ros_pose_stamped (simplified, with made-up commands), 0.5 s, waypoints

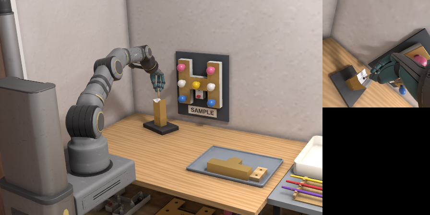R 691 175 194, 0 0 -100, 100 -4 0, 2, tips 13 31 104, 18 45 105, 3 46 105. Base. Camera -860 -980 759, 76 56 -32, 58 -81 -5
pose: {position: {x: 0.6913, y: 0.1749, z: 0.1942}, orientation: {x: -0.719, y: -0.695, z: -0.001, w: 0.002}}
gripper: {position: 0.0017}
thumb: {thumb_x: 0.0128, thumb_y: 0.0313, thumb_z: 0.1043}
index: {index_x: 0.0180, index_y: 0.0449, index_z: 0.1049}
middle: {middle_x: 0.0031, middle_y: 0.0461, middle_z: 0.1049}
base: {forward: 0.0000, left: 0.0000, turn_left: 0.000}

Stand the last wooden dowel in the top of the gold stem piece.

pose: {position: {x: 0.6904, y: 0.1735, z: 0.1887}, orientation: {x: -0.719, y: -0.695, z: 0.003, w: 0.001}}
gripper: {position: 0.0002}
thumb: {thumb_x: 0.0128, thumb_y: 0.0325, thumb_z: 0.1036}
index: {index_x: 0.0179, index_y: 0.0439, index_z: 0.1044}
middle: {middle_x: 0.0032, middle_y: 0.0452, middle_z: 0.1044}
base: {forward: 0.0001, left: 0.0000, turn_left: 0.000}
